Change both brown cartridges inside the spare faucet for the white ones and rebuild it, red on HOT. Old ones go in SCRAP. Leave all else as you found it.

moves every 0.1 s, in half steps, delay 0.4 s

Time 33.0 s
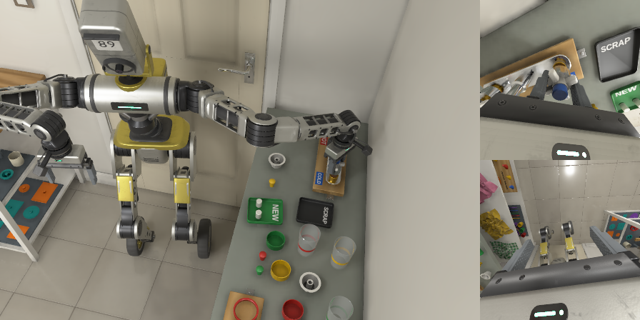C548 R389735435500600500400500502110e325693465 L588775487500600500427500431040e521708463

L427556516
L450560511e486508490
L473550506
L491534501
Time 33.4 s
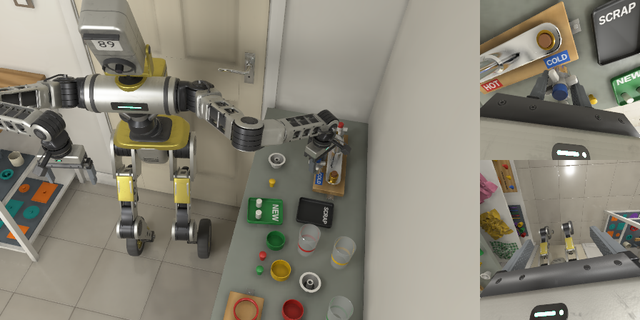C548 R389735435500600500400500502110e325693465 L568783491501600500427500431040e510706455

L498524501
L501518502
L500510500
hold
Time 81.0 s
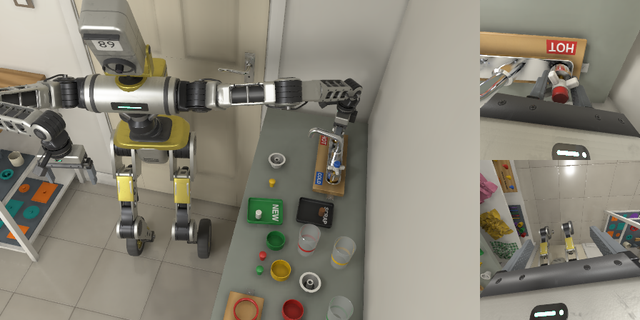C548 R389735435500600500400500502110e325693465 L602782535500600500507500600041e543704499

L499500498500396500500
L500500500500394500500
L500500500502394499500
L499500498502394499500
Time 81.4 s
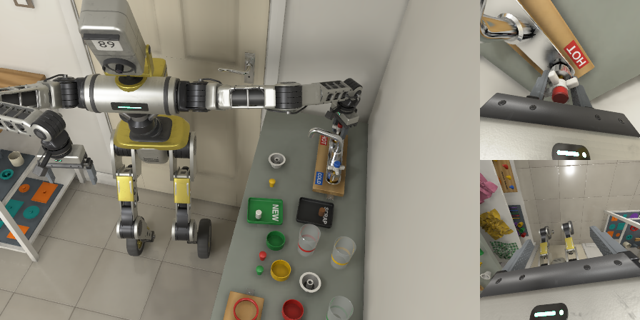C548 R389735435500600500400500502110e325693465 L602782535500600500433500575041e543707498

L499500498500394500500
L499500498499394498500
L500500500499394498500
L500500500499394498500
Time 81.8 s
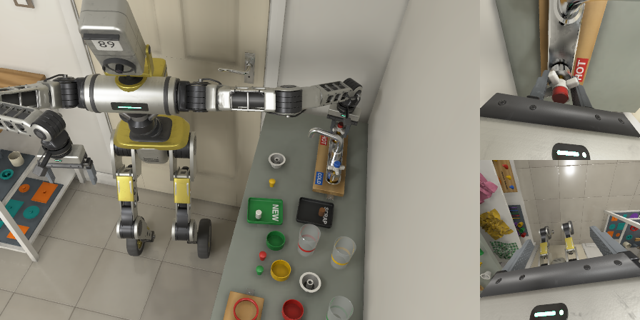C548 R389735435500600500400500502110e325693465 L602782535500600500400500504041e544709496

L502500499500394500500
L502500499500394500500
L502500499500396500500
L500500500500396500500
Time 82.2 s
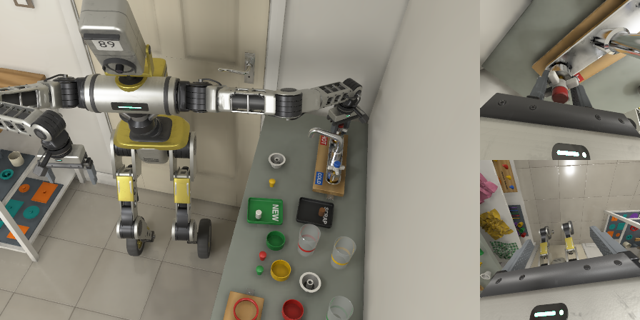C548 R389735435500600500400500502110e325693465 L602782535500600500421500438041e544711495

L500502500502402499500
L500502500502438499500
L500502500500478500500
hold
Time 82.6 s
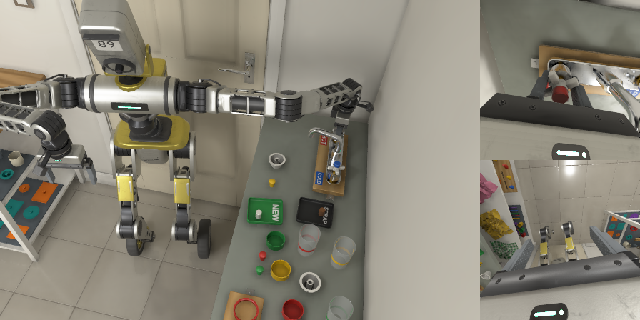C548 R389735435500600500400500502110e325693465 L602782535500600500499500400041e544713494

hold
L500502500500500500525
hold
hold
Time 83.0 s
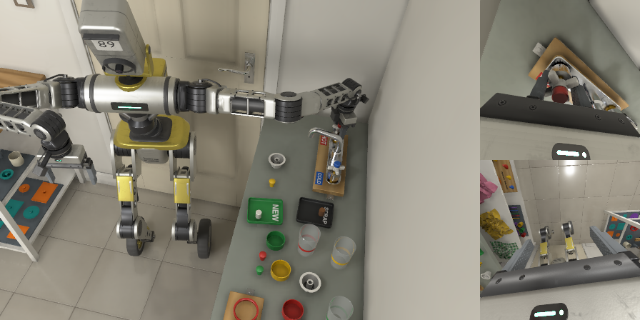C548 R389735435500600500400500502110e325693465 L602782535500600500526500404041e544713494

hold
L500498500500526500500
L500500500500568500500
L500500500500598500500
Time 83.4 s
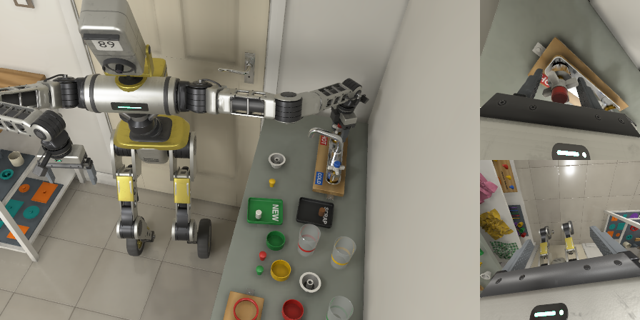C548 R389735435500600500400500502110e325693465 L602782535500600500527500404066e544713494

L500500500500606500500
L500500500502608499500
L502500499500608500500
L500500500500608500500
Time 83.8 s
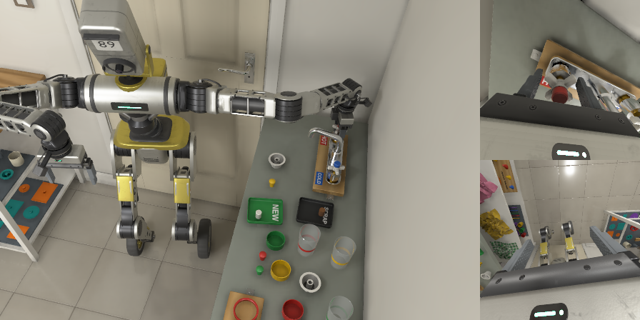C548 R389735435500600500400500502110e325693465 L602782535500600500473500404066e544712494

L498500501500608500500
L500498500500606500500
L500500500500606500500
L500500500500608500500e498484508
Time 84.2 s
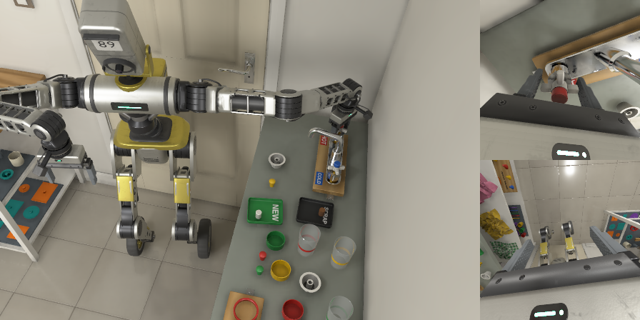C548 R389735435500600500400500502110e325693465 L602782535500600500411500454066e544711495

L500500500502608499500
L500500500500608500500
L500500500500608500500
L500500500500608500500
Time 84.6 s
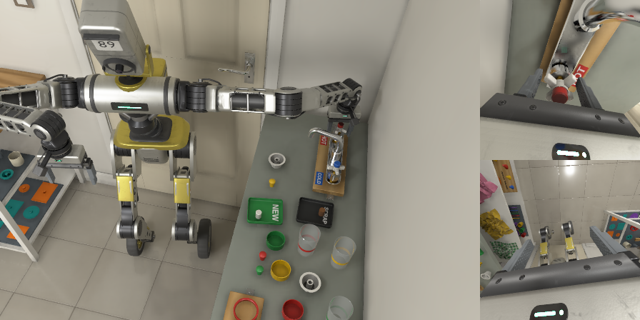C548 R389735435500600500400500502110e325693465 L602782535500600500406500533066e543708496

L500500500500606500500
L500500500500606500500
L502500499500608500500
L500500500500608500500
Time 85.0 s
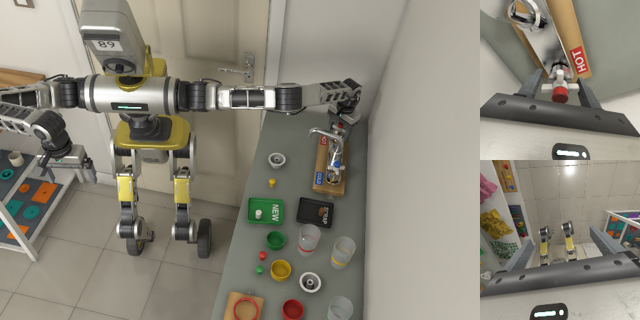C548 R389735435500600500400500502110e325693465 L601782535500600500451500587066e543706498

L500500500500608500500
L500500500500608500500
L500500500500608500500
L500500500500606500500
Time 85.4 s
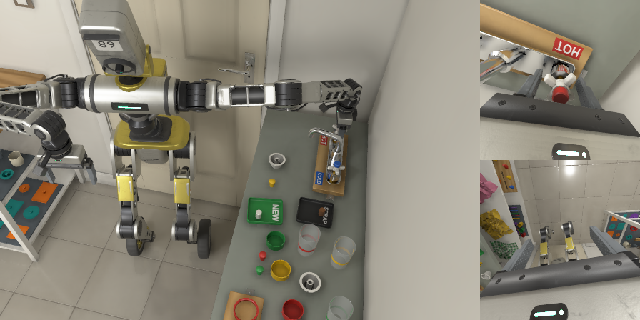C548 R389735435500600500400500502110e325693465 L602782535500600500530500595066e543703500

L500500500500606500500
L500500500500584500500
L500500500500540500500
hold
